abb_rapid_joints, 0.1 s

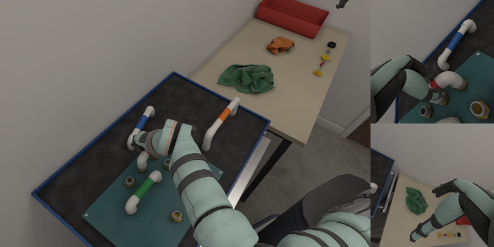R joints 156 41 -93 71 -103 113 -157, 433 5 403, 0 -1 -100, 100 0 0, 81, tips 13 -10 103, 18 89 104, 3 90 105. L joints 20 117 -23 101 99 -55 67, 466 549 65, 3 0 -100, -86 -51 -2, 18, tips 14 -22 105, 18 -52 106, 3 -54 106. Torso joints 234. Base. Camera 129 637 645, 53 -32 -79, -44 -90 7
T_ROB_R: MoveAbsJ [156.3,41.5,-93.0,70.7,-103.0,112.7,-156.5], vmax, fine, tool0;
T_ROB_R: g_MoveTo 80.6;
T_ROB_R: Set_thumb [12.6,-10.3,103.3];
T_ROB_R: Set_index [17.8,89.0,104.3];
T_ROB_R: Set_middle [3.4,89.6,105.3];
T_ROB_L: MoveAbsJ [19.9,116.7,-22.8,101.4,99.2,-55.1,67.0], vmax, fine, tool0;
T_ROB_L: g_MoveTo 18.1;
T_ROB_L: Set_thumb [13.5,-22.3,104.8];
T_ROB_L: Set_index [17.8,-51.8,106.1];
T_ROB_L: Set_middle [3.2,-54.2,105.7];
Set_torso [234.0];
Set_base [0.0,0.0,0.0];

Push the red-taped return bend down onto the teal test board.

T_ROB_L: MoveAbsJ [19.6,116.5,-23.2,101.7,98.2,-54.4,67.4], vmax, fine, tool0;
T_ROB_L: g_MoveTo 3.1;
T_ROB_L: Set_thumb [13.6,-29.6,103.7];
T_ROB_L: Set_index [17.5,-46.4,104.3];
T_ROB_L: Set_middle [3.3,-51.4,104.8];
Set_base [-0.2,0.0,0.0];
